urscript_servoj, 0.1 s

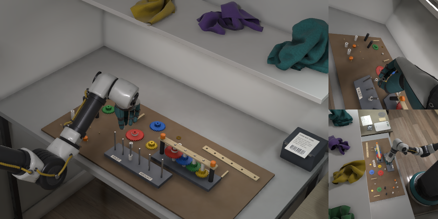R joints 43 11 86 30 -93 -27, 612 -242 143, 0 0 -100, 83 55 0, 6, tips 15 36 124, 21 57 125, 4 57 126, -12 51 122, -28 54 109. Torso joints 308. Base. Camera -512 -1112 1263, 68 43 -60, 56 -82 5
servoj([0.7507, 0.1881, 1.5079, 0.5264, -1.6308, -0.4755])
rq_move(240)
set_thumb([0.015, 0.036, 0.124])
set_index([0.021, 0.057, 0.125])
set_middle([0.004, 0.057, 0.126])
set_ring([-0.012, 0.051, 0.122])
set_little([-0.028, 0.054, 0.109])
set_torso([0.308])
set_base([0.000, 0.000, 0.0000])

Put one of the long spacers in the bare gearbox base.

servoj([0.7339, 0.3040, 1.5208, 0.6349, -1.6307, -0.4660])
rq_move(255)
set_thumb([0.015, 0.040, 0.124])
set_index([0.021, 0.055, 0.125])
set_middle([0.005, 0.056, 0.124])
set_little([-0.027, 0.054, 0.109])
set_base([0.000, 0.000, -0.0002])
